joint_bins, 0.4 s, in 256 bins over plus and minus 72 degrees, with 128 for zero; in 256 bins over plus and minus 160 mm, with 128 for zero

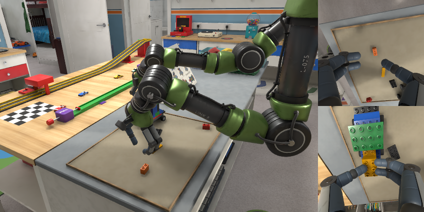R joints -38 39 58 -25 -63 -142, 639 164 118, 4 -1 -100, -100 -8 -4, 15, tips 0 -16 129, 12 15 131, -12 15 131. L joints 36 -8 125 23 -84 147, 403 401 120, 0 0 -100, 100 -3 0, 42, tips 0 30 130, 12 -29 131, -12 -29 131. Torso joints 616. Base. Camera -46 802 533, 62 -67 -41, -74 -67 -3

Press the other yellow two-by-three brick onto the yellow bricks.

128 128 125 128 130 129 0 128 128 128 128 128 128 128 128 128 128 128 128 128 128 128 85 128 128 128 128 128 128 128 128 128 128 128 128 128
